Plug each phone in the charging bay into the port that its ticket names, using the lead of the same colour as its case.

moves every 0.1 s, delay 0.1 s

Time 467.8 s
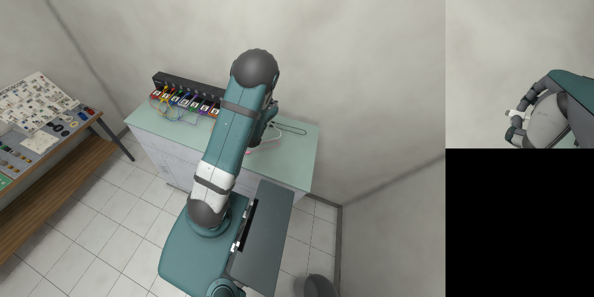C555 R552622412486488598599500514002t519535606i519558608m507545563e516547332 E434555

R507451500518499503500
R507455500516499502500
R505460500513499501500
R503467499509499501500
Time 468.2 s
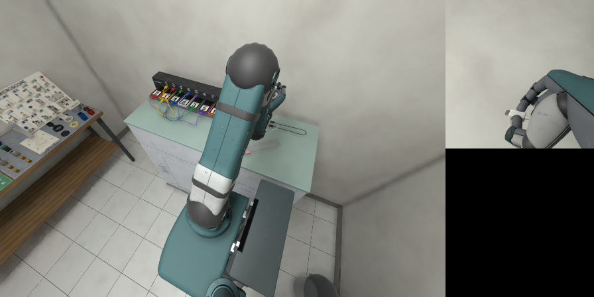C555 R554601412485466593599500516002t519535607i519558608m507545563e514543326 E434555

R502473499507499501500t502519488i504483488
R501475500505499501500t501515491i502486491m500500499
R501478500504499501500t501511494i502490494m500500498
R500479500504499501500t500509495i501491495m500500499
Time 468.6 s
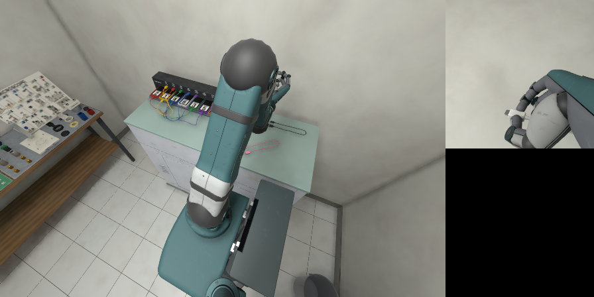C555 R555590412484458590598500517002t519535606i520558608m507545562e511540321 E434555

R500479500504499501500
R500479500503499500500m500500501
R500479500503499500500
R500479500503499501500
